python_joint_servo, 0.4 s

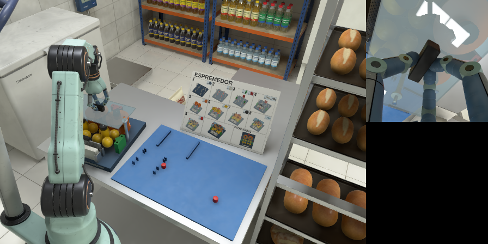R joints -36 27 86 -6 60 32, 422 319 192, -3 0 -100, 99 12 -3, 10, tips 0 -20 146, 6 8 142, -5 8 142. Torso joints 221. Base. Camera -308 -531 1022, 65 37 -66, 50 -87 1
arm.servo_j([-0.635, 0.470, 1.498, -0.100, 1.056, 0.563])
arm.gripper.move(0.010)
arm.move_thumb(0.000, -0.020, 0.146)
arm.move_index(0.006, 0.008, 0.142)
arm.move_middle(-0.005, 0.008, 0.142)
torso.move(0.221)
base.move(0.000, 0.000, 0.000)

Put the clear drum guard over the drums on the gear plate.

arm.servo_j([-0.631, 0.485, 1.517, -0.102, 1.021, 0.563])
arm.gripper.move(0.000)
arm.move_thumb(0.000, -0.009, 0.141)
arm.move_index(0.005, 0.000, 0.139)
arm.move_middle(-0.003, -0.001, 0.139)
